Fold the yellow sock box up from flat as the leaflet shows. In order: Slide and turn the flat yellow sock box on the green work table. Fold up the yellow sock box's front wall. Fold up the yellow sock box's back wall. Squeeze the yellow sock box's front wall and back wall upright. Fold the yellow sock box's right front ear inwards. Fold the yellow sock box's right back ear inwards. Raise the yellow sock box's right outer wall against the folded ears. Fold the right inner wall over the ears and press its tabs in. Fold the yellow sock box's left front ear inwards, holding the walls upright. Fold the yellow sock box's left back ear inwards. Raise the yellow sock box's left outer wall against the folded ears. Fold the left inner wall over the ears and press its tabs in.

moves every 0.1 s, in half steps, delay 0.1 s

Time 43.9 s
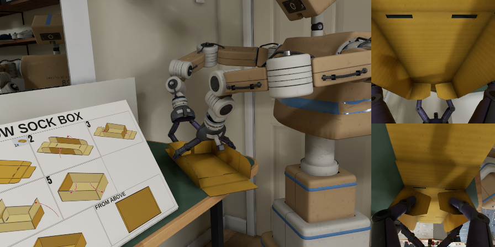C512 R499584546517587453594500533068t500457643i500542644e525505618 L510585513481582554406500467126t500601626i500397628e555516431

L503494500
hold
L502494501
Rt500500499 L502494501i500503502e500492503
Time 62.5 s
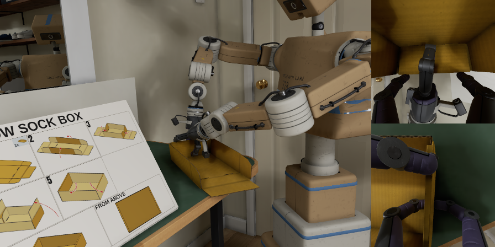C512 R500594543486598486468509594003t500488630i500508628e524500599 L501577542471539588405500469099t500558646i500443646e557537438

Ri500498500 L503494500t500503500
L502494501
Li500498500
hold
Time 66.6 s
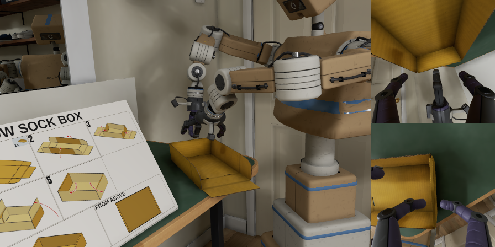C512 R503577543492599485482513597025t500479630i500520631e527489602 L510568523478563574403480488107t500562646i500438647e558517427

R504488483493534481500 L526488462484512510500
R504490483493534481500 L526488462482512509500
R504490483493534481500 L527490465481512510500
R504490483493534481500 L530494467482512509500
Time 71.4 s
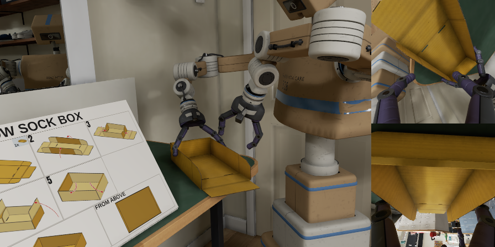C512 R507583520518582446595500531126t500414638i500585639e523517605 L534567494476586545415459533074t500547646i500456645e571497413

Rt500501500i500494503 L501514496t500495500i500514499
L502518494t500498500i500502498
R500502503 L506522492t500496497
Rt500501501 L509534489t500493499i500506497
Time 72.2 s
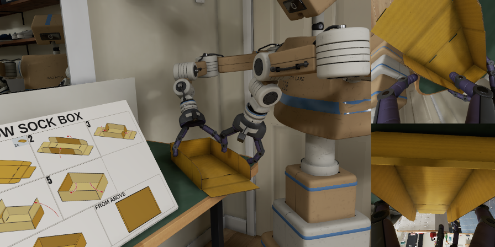C512 R507583520518582446595500531126t500414638i500585639e523517605 L531579488476586545412461527066t500542644i500459644e573506409

R503496503 L440500491506478489500
L446500502506480489500
L457500511505482491500
L465498523504484493500i500501501e470496530
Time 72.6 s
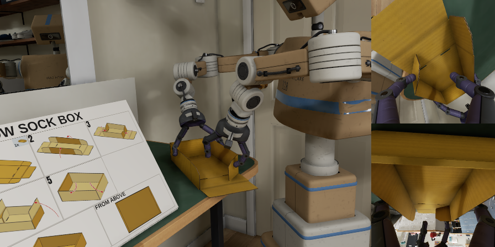C512 R507583520518582446595500531126t500413638i500584640e523517605 L521580487477586545407467515069t500543643i500457644e570507412

R502498501 L472496531504486495500i500502501
L472484503501488498500
L472472456500492500500
Rt500502501 L469476422500494503500i500502500
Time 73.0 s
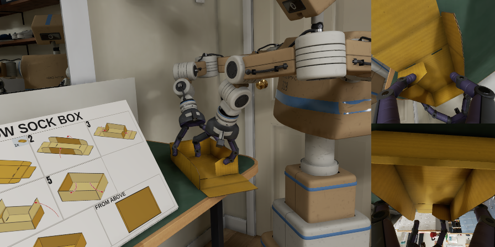C512 R507583520518582446595500531126t500413638i500583640e523517605 L514578488475586544405470505068t500543643i500458644e566506417

L467494415500494503500i500501499
L475530433500494503500i500500499
Ri500497502 L489560454499494502500
R503498503 L514554483500496497500i500499500
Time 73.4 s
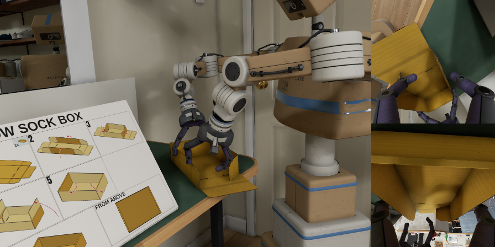C512 R507583520518582446595500531126t500413638i500584640e523517605 L508581473473585544405469501067t500543643i500459644e571507411

L537524502502498491500
Ri500496502 L551500517505502488500
L552494522505502488500
Rt500502501 L549492528503502487500e497494500
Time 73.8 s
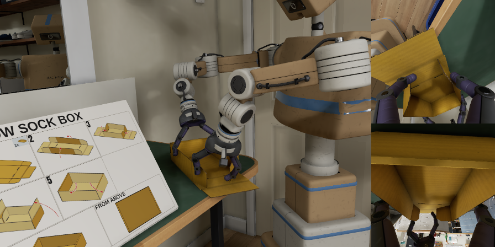C512 R508583520518582446595500531126t500414638i500584640e523517605 L516586474478586546403476500069t500543643i500458644e573511409

Rt500502502i500495503 L543492533504498485500t500499500e492488506
L527492536507488482500e487494513
Rt500503502 L509490536507476482500e482504516
Rt500505502i500492504 L496492533505472481500t500498500e475506521
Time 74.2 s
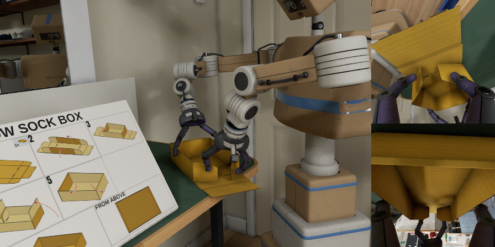C512 R507583520518582446595500531126t500414639i500585640e523517605 L522585479484586548401485494068t500543643i500458644e573509409

Ri500491504 L490494528506472484500
Rt500504502 L485496524504474485500
Ri500491504 L484496523505476488500
Rt500505503i500491504 L489496519502484491500t500501500
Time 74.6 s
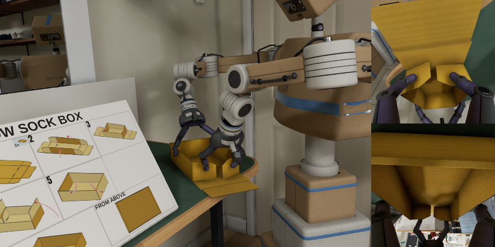C512 R507582520518582446595500531126t500415639i500583640e523517605 L520584485485587548403497474067t500541643i500458644e569510413

Rt500507504i500490505 L494496516
Rt500508504i500489505 L498496512500498500500
Ri500487506 L499496510502500501500
Rt500509504i500486506 L501496506t500502500
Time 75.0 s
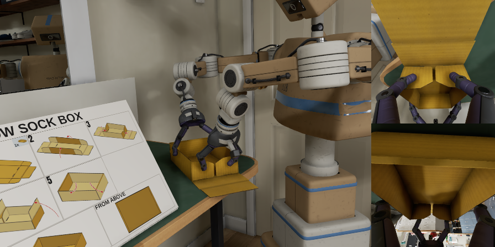C512 R507582521517582446595500530126t500415639i500583640e523517606 L518584487485587547405500468067t500541643i500458644e566511415

Rt500510505i500484507
Rt500511505i500483507
Ri500481507 L502496501499504502500t500498498i500507491
Rt500512506i500480508 L504496493493514505500t500491492i500512487
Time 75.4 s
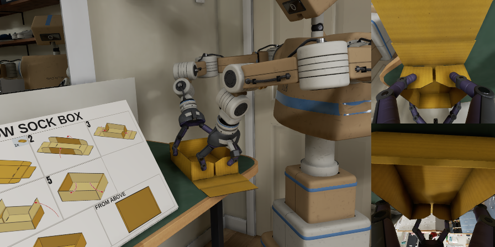C512 R507582521517582446595500530126t500416639i500582641e523517606 L518584487485587547405500469064t500541643i500461642e566511415

Rt500513506i500479508 L508494484488526511500t500488488i500511489
Rt500514506i500478508 L512494476484532513500t500491490i500508494
Rt500515506i500476508 L512494473484530513500t500496494i500502498
Rt500516507i500475509 L512494473483530512500t500498498i500503499
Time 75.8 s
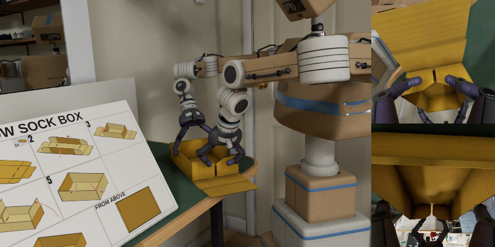C512 R507582521518582446595500531126t500416639i500582641e523517606 L520584483487590542401492486041t500529631i500472631e566508415

Rt500517507i500473509 L510494475484530510500t500498500i500501500
Ri500472509 L509498476484532510500t500501504i500511497
Rt500519507i500470509 L508500475484532513500t500499500i500501500
L508500475484530513500
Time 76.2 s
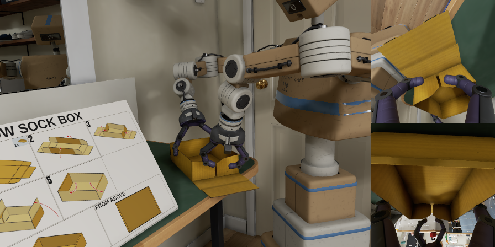C512 R507582521518582446595500531126t500416639i500581641e523517605 L521584477488593535402484509034t500529632i500478629e567505415

Rt500520508i500467509 L508502475484530510500
Rt500521508i500466509 L509504476484530510500t500499499
L508506475483530512500
L508506475484530513500e500486503
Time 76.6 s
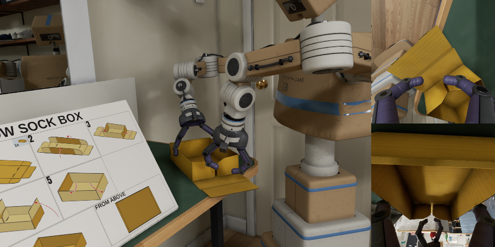C512 R507582521517582446595500531126t500416639i500581641e523517606 L522585471487596526409477535035t500527630i500475630e568502415

L506506477485530511500
L506506477484530510500
L506510477483530512500
L506508477484530513500
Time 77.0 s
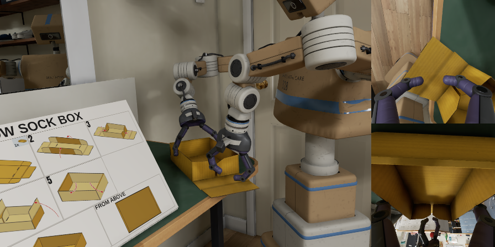C512 R507582520518582446595500531126t500416639i500581641e523517605 L523587466484597520419476554035t500526630i500475630e568500415

L508508475485530511500
L508506475484530510500
L507506480484528510500
hold
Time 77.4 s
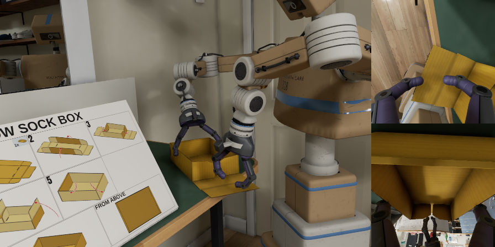C512 R507582520518582446595500531126t500416639i500581641e523517605 L524589461480597513436477573035t500526630i500475630e570500413

L503498497497504503500
L502496501
hold
hold
L502500501
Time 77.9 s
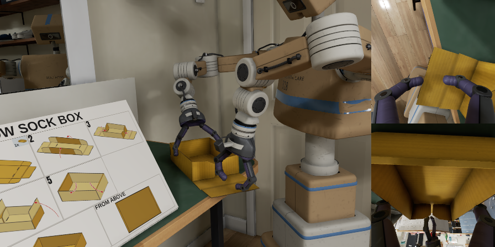C512 R507582520518582446595500531126t500416639i500581641e523517605 L524589460478597511439477576035t500526630i500474630e570500413

L499516504496500499500
L496532507494500498500
L494524513494500498500
L495506519
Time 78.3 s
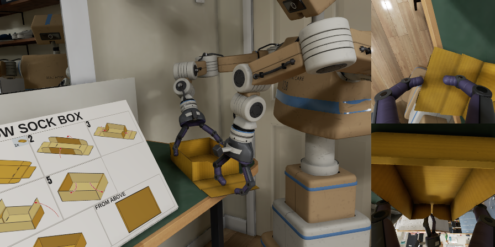C512 R507582520518582446595500531126t500416639i500581641e523517605 L523594461480598509439481577035t500526630i500474630e567502416

L497486516
L500472513502502501500
L500456518499512502500
L500446528495524503500i500505499
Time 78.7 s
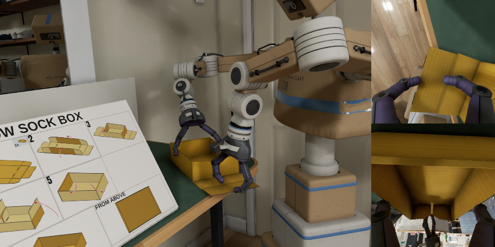C512 R507582521518582446595500531126t500417640i500581641e523517606 L523590463480598508441481579040t500526630i500469632e566500418

L496444546492534504500i500507498
L494450555495534503500i500508498
L495468543496522502500i500509498
L499488520i500509499
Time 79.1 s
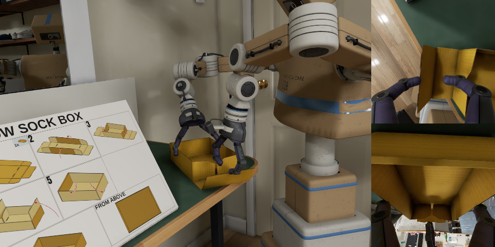C512 R507582521518582446595500531126t500417640i500581641e523517605 L521581471479598507459484590037t500527630i500473630e563493424

hold
hold
hold
L513498475503516503500i500500501e524502468
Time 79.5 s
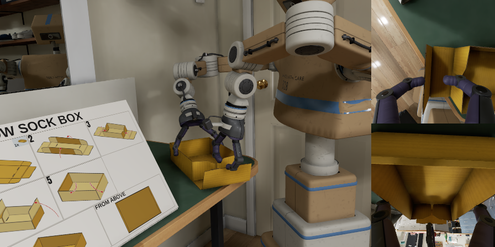C512 R507582521518582446595500531126t500417640i500581641e523517605 L521581472480598507459485590032t500527630i500478629e563493424

L525506448503528505500e547504440
L526534444508524506500i500499501e548530436
L518560460511510506500i500498500
L507562488i500497500
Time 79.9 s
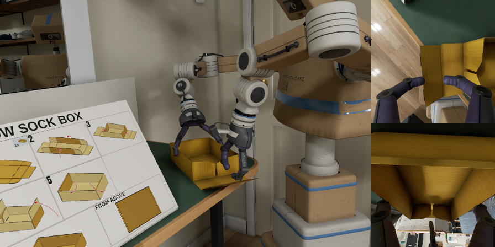C512 R507582521518582446595500531126t500417640i500581641e523517605 L525585463478597514474480594033t500526630i500477630e570495415

L497542516
L490516541500500500500
L488492552
L489474548502500501500
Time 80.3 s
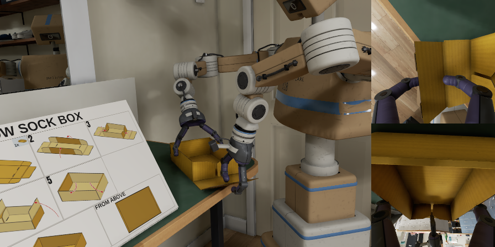C512 R507582520518582446595500531126t500417640i500581641e523517605 L524593468477596516474478594035t500526630i500474630e567502416

L490458541504502501500
L488438542510502503500
L487424549516502506500
L483424561520504507500i500501500
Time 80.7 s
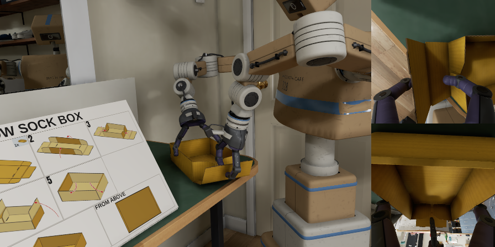C512 R507582520518582446595500531126t500417640i500581641e523517605 L521581477475594523475471592037t500526630i500473631e566497419

L480440571520506507500
L476458582519504505500
L476476585516502506500e471500538
L480498574i500502500
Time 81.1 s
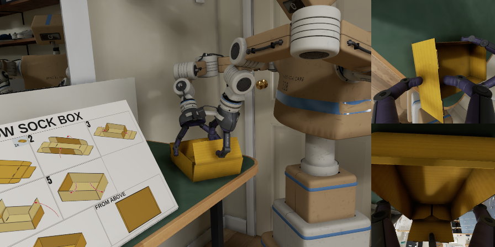C512 R507582520518582446595500531126t500417640i500581641e523517605 L516573491473590535479459589037t500527630i500473631e564495421

L485512558
L490520541
L496518517503500503500
L509486476515502504500
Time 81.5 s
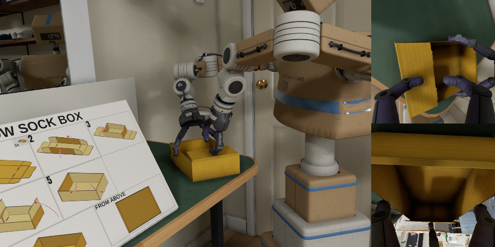C512 R507582520518582446595500531126t500417640i500581641e523517605 L513575502472589537480457588035t500527630i500475630e558497430

L524456437526506509500
L536454407533508514500i500499501
L541472394534508518500i500498501
L541496391533508520500
